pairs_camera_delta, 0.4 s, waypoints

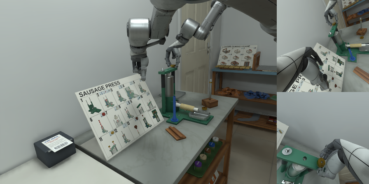R 209 -167 1078, 8 95 30, -61 -20 77, 37, tips 14 23 134, 26 76 135, 7 76 135, -11 45 64. L 21 -57 787, 7 95 30, 9 29 -95, 19, tips 16 -26 122, 17 -75 124, 7 -47 80, -11 -44 71. Base. Camera 1202, -7 -95 -30

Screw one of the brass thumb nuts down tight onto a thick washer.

R: position x=+2 y=+0 z=-1 rotation rx=-4.2 ry=-47.4 rz=-14.7 grip=+1 thumb thumb_x=+0 thumb_y=+1 thumb_z=+0 index index_x=+0 index_y=+1 index_z=+0 middle middle_x=+0 middle_y=+1 middle_z=+0 ring ring_x=+1 ring_y=-1 ring_z=+7 | L: position x=+0 y=+0 z=+0 rotation rx=-0.1 ry=+0.0 rz=+0.1 grip=+1 thumb thumb_x=+0 thumb_y=+0 thumb_z=+0 index index_x=+0 index_y=+1 index_z=+0 middle middle_x=+0 middle_y=+0 middle_z=+0 ring ring_x=+0 ring_y=+0 ring_z=+0 | base forward=+0 left=+0 turn_left=+0.0
